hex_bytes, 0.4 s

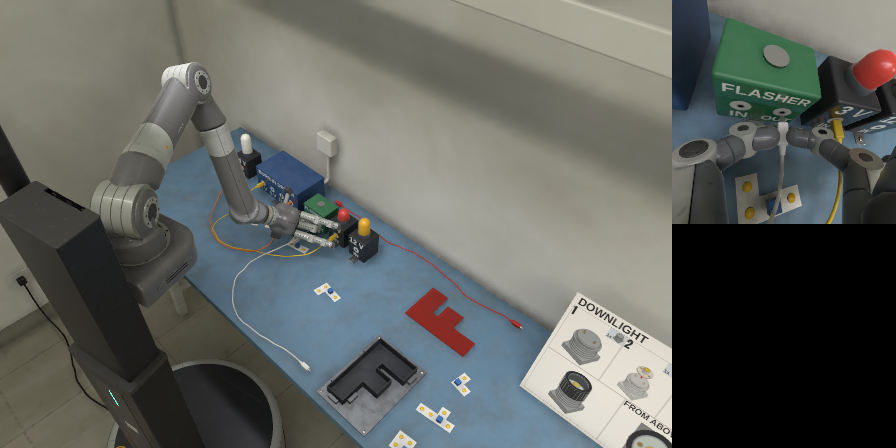R -83 1281 1266, 71 61 34, 63 -34 -70, 5, tips 0 -16 157, 30 123 158, 0 12 159, -30 125 156. Base. Camera 1324, 0 71 71, 100 1 0

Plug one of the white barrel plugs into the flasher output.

83E7FC84D800800800FFF800800800800800800800800800800800800800800800
